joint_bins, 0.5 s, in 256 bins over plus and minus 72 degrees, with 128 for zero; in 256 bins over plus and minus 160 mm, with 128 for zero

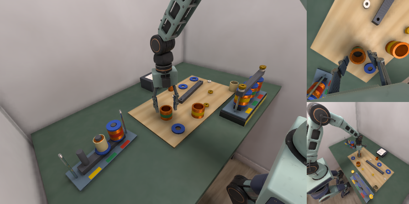R joints -2 35 -2 106 2 39 36, 509 3 869, 0 0 -100, -61 -79 0, 72. Torso joints 348. Base. Camera 130 384 1276, 64 -52 -57, -68 -73 -9

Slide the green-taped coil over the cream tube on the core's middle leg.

128 129 128 128 128 127 128 92 128 128 128 128
